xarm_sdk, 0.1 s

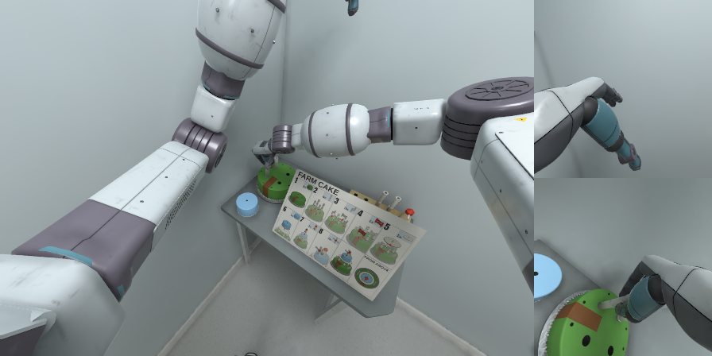R 756 93 141, 31 -16 -94, 55 83 4, 3, tips 22 41 153, 25 73 155, 9 56 79. L 732 -120 719, 38 -55 -74, -79 22 -57, 119, tips 22 14 152, 30 -130 154, 6 -130 154. Base. Camera 122 10 689, 70 9 -71, 13 -99 0
right.set_servo_cartesian([755.9, 92.7, 141.4, 177.5, 20.2, 145.7])
right.set_gripper_position(24)
right.move_thumb(22.1, 40.5, 153.0)
right.move_index(24.5, 72.5, 154.8)
right.move_middle(9.0, 56.1, 78.6)
left.set_servo_cartesian([732.5, -119.8, 719.3, -142.6, -20.7, -120.9])
left.set_gripper_position(850)
left.move_thumb(21.5, 13.6, 151.9)
left.move_index(29.9, -129.6, 153.6)
left.move_middle(5.8, -130.1, 154.5)
base.move(0.0, 0.0, 0.0)

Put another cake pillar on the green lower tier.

right.set_servo_cartesian([755.8, 93.7, 136.4, 177.5, 20.2, 145.7])
right.set_gripper_position(3)
right.move_thumb(25.9, 58.5, 147.0)
right.move_index(26.6, 57.5, 149.7)
right.move_middle(9.1, 56.2, 78.6)
left.set_servo_cartesian([732.4, -119.4, 719.3, -142.5, -20.7, -120.9])
left.move_thumb(21.3, 13.5, 151.9)
left.move_index(29.9, -129.5, 153.6)
